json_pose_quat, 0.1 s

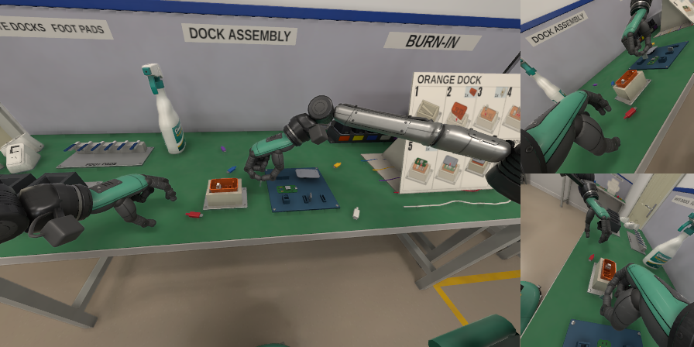R 475 -110 80, -14 16 -98, 35 93 10, 0, tips 17 39 107, 19 53 108, 7 44 69, -10 41 62, -21 40 56. L 450 137 59, 15 -30 -94, -77 56 -31, 52, tips 15 -13 124, 24 -80 125, 6 -81 125, -10 -40 66, -21 -39 59. Base. Head -14 33. Camera 144 -21 392, 74 -20 -64, -23 -97 3
{"right": {"position": [0.475, -0.110, 0.080], "rotation": [0.082, -0.173, -0.979, -0.068], "gripper": 0.000, "thumb": [0.017, 0.039, 0.107], "index": [0.019, 0.053, 0.108], "middle": [0.007, 0.044, 0.069], "ring": [-0.010, 0.041, 0.062], "little": [-0.021, 0.040, 0.056]}, "left": {"position": [0.450, 0.137, 0.059], "rotation": [0.001, -0.437, 0.883, -0.173], "gripper": 0.052, "thumb": [0.015, -0.013, 0.124], "index": [0.024, -0.080, 0.125], "middle": [0.006, -0.081, 0.125], "ring": [-0.010, -0.040, 0.066], "little": [-0.021, -0.039, 0.059]}, "base": [0.000, 0.000, 0.000], "head": [-0.237, 0.569]}

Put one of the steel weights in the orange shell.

{"right": {"position": [0.491, -0.060, 0.079], "rotation": [0.108, -0.148, -0.981, -0.067], "thumb": [0.017, 0.041, 0.105], "index": [0.019, 0.050, 0.107], "middle": [0.007, 0.044, 0.070]}, "left": {"rotation": [0.001, -0.437, 0.883, -0.174], "little": [-0.021, -0.039, 0.060]}, "head": [-0.236, 0.569]}
